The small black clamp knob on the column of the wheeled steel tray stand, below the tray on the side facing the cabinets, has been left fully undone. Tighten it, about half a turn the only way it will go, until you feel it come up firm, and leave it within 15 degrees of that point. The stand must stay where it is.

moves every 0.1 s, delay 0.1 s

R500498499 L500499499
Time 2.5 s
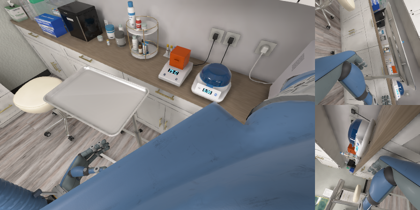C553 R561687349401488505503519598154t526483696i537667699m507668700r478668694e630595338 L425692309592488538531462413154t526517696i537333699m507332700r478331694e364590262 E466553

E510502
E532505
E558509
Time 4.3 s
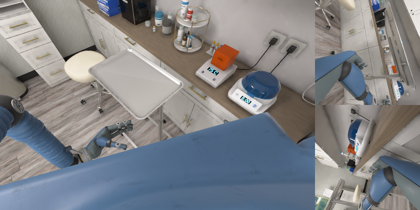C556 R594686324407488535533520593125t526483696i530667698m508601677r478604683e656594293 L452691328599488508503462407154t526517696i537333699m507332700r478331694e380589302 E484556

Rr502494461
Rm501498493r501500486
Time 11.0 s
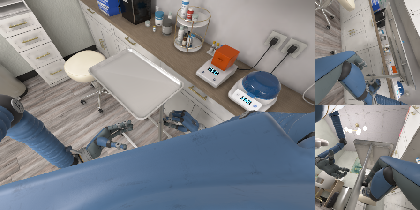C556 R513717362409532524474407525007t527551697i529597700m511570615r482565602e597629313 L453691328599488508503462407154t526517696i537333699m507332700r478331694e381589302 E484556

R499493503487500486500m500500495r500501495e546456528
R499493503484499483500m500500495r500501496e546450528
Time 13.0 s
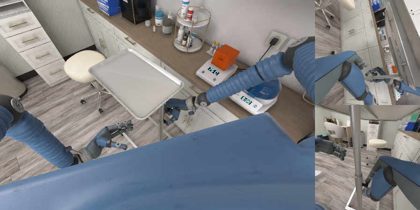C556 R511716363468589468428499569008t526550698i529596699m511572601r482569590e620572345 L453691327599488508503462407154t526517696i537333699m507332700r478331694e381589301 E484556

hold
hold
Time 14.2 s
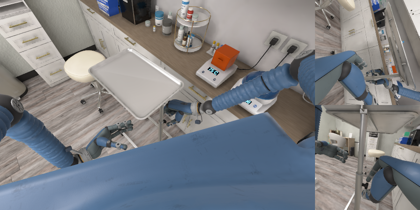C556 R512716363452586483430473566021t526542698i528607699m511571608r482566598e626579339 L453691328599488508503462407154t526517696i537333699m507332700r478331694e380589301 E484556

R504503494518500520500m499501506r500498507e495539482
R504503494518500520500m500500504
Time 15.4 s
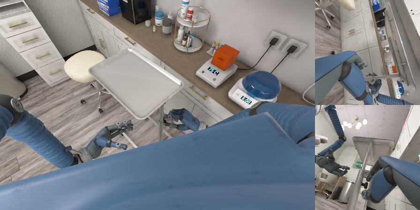C556 R513717363410538522469410529022t526541698i528608699m511570619r482565606e606622319 L453691328599488508503462407154t526517696i537333699m507332700r478331694e380589302 E484556

hold
R499499498502501501500
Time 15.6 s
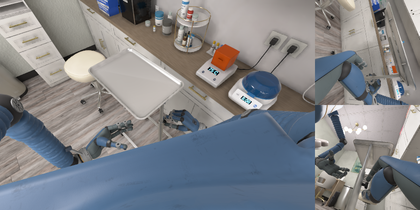C556 R513717362408532523473407525022t526541698i528608699m511570619r482565606e598628314 L453691328599488508503462407154t526517696i537333699m507332700r478331694e380589302 E484556

hold
hold
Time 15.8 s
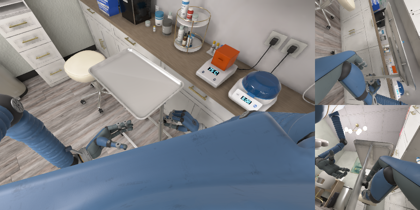C556 R513717362408532524474407524022t526541698i528608699m511570619r482565606e597630313 L453691328599488508503462407154t526517696i537333699m507332700r478331694e381589302 E484556

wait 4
R499496499
hold
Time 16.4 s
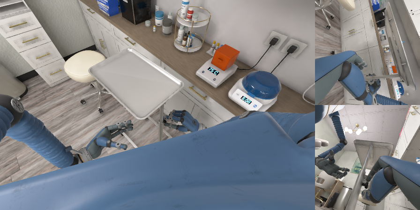C556 R513717362408532524474407524022t526541698i528608699m511570619r482565606e597630313 L453691328599488508503462407154t526517696i537333699m507332700r478331694e381589302 E484556

hold
hold
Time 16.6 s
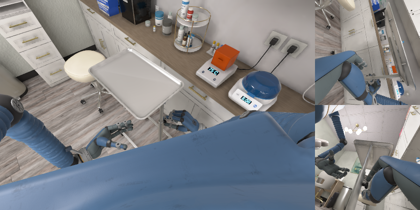C556 R513717362408532524474407524022t526541698i528608699m511570619r482565606e597629313 L453691328599488508503462407154t526517696i537333699m507332700r478331694e381589302 E484556

hold
Rt500508500i500494501
Rt501512500i501490501
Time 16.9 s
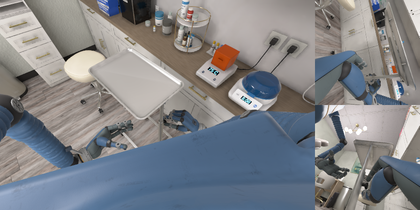C556 R513717362408532524474407524022t526541698i528608699m511570619r482565606e598629313 L453691328599488508503462407154t526517696i537333699m507332700r478331694e380589302 E484556

Rt500512500i501489500
Rt500501499i500497499
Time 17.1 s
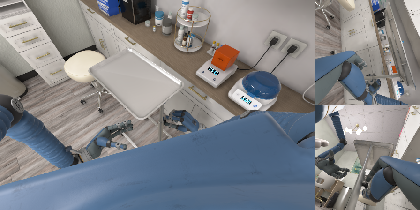C556 R513717362408532524474407524013t526547698i528604700m511570619r482565606e597629313 L453691328599488508503462407154t526517696i537333699m507332700r478331694e380589302 E484556

Rt501509497i501492497m500500497r500500497
R499497499t502520493i503482493m500499495r500500495
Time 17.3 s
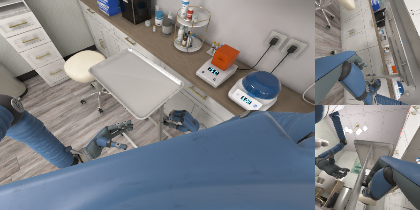C556 R513717362408532524474407524010t526549699i529599700m511570619r482565606e597629313 L453691328599488508503462407154t526517696i537333699m507332700r478331694e380589302 E484556

Rt503528491i504476491m500499495
Rm500500495r500500495
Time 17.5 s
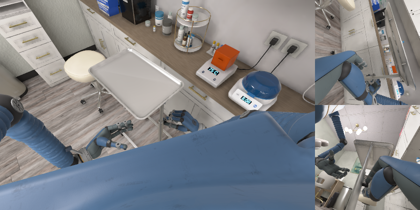C556 R513717362408532524474407524008t526550697i529597699m511570617r482565603e597629313 L453691328599488508503462407154t526517696i537333699m507332700r478331694e381589302 E484556

R500496499498500498500t503528491i504476492m500500495r500500495
R500495501494500493500m500500495e527478514
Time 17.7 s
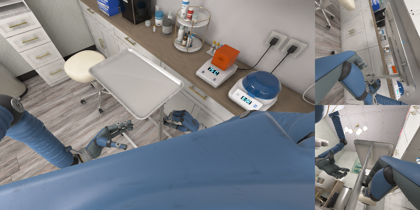C556 R513717362408532524474407524007t526550697i529597699m511570614r482565601e597629313 L453691328599488508503462407154t526517696i537333699m507332700r478331694e380589302 E484556

R500494502490500489500m500500495r500501496
R499493503486500485500m500500495r500501496
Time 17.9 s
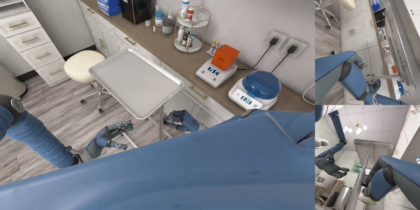C556 R513717362409534524472408526007t526550697i529597699m511570610r482565597e600627315 L453691328599488508503462407154t526517696i537333699m507332700r478331694e381589302 E484556

R499492503484500483500
R498492503482499481500m500500495r500501496
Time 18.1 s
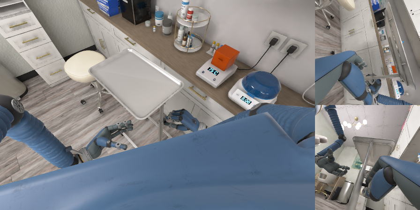C556 R513717363412542522466412533007t526550697i529596699m511570607r482566595e608621319 L453691328599488508503462407154t526517696i537333699m507332700r478331694e381589302 E484556

R498492503482499480500
R498492503481499480500m500501497r500502498
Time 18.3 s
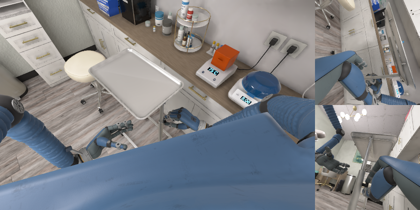C556 R512717363417552518458419541007t526550697i529596699m511570605r482566593e615612323 L453691328599488508503462407154t526517696i537333699m507332700r478331694e380589302 E484556

R497492503481499480500m500502498r500502499e525451522
R497493503481499481500e519454520
